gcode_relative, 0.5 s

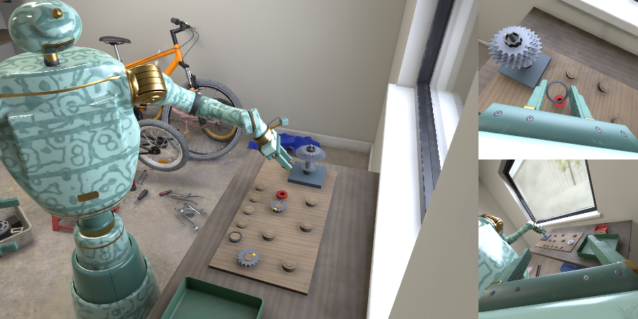R 401 -153 351, 7 99 -7, 98 -9 -19, 110. L 207 662 151, 32 56 -76, 86 -51 -2, 43. Base. Camera 1153 25 919, -75 35 -56, 43 90 0

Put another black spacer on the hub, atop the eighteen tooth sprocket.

T2 G91 G1 X-43.6 Y111.3 Z32.6 A0.0 B0.2 C-1.5 S30.3
